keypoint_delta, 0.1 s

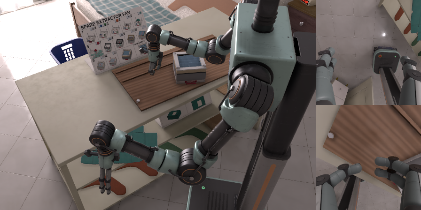R -37 1069 1302, 0 100 0, 36 0 93, 23, tips 0 -21 129, 12 19 131, -12 19 131. L -196 1021 640, 0 100 0, 21 0 98, 126, tips 0 75 145, 12 -74 147, -12 -74 147. Base. Camera 1214, -1 71 70, 100 2 0

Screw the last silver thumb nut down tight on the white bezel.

R489512488507499494493499507t500499501i500501500m500503500 L499501500 B500500500
